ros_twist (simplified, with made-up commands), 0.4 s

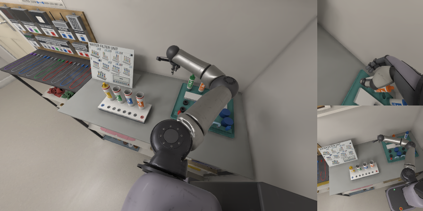R 170 -684 215, 1 -1 -100, -14 -99 1, 26, tips 13 20 105, 20 59 106, 5 59 105, -8 34 55. Base. Head -71 54. Camera 72 -72 668, 19 -55 -81, -95 -32 0

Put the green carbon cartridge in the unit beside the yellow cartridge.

twist: {linear: {x: -0.198, y: -0.115, z: -0.018}, angular: {x: 0.01, y: -0.01, z: -0.38}}
gripper: {position: 0.027}
thumb: {thumb_x: 0.000, thumb_y: 0.000, thumb_z: 0.000}
index: {index_x: 0.000, index_y: 0.000, index_z: 0.000}
middle: {middle_x: 0.000, middle_y: 0.000, middle_z: 0.000}
ring: {ring_x: 0.000, ring_y: 0.000, ring_z: 0.000}
cmd_vel: {linear: {x: 0.000, y: 0.000}, angular: {z: 0.000}}
head: {pan: 0.00, tilt: 0.00}
